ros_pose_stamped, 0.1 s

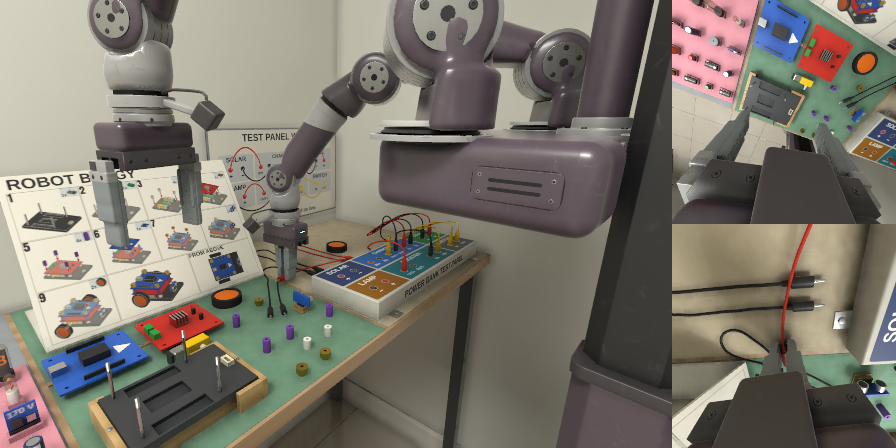R 477 83 19, 0 0 -100, -98 -19 0, 11. L 310 401 233, 1 0 -100, 30 -95 0, 94. Base. Camera -158 550 358, 68 -68 -27, -70 -71 1
right_pose: {position: {x: 0.4769, y: 0.0828, z: 0.0192}, orientation: {x: -0.771, y: 0.637, z: -0.002, w: 0.001}}
right_gripper: {position: 0.0112}
left_pose: {position: {x: 0.3095, y: 0.4015, z: 0.2326}, orientation: {x: -0.988, y: -0.152, z: -0.003, w: 0.000}}
left_gripper: {position: 0.0940}
base: {forward: 0.0000, left: 0.0000, turn_left: 0.000}

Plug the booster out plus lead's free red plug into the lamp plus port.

right_pose: {position: {x: 0.4767, y: 0.0825, z: 0.0362}, orientation: {x: -0.827, y: 0.563, z: -0.005, w: 0.011}}
right_gripper: {position: 0.0102}
left_pose: {position: {x: 0.3091, y: 0.4014, z: 0.2329}, orientation: {x: -0.988, y: -0.152, z: -0.003, w: 0.000}}
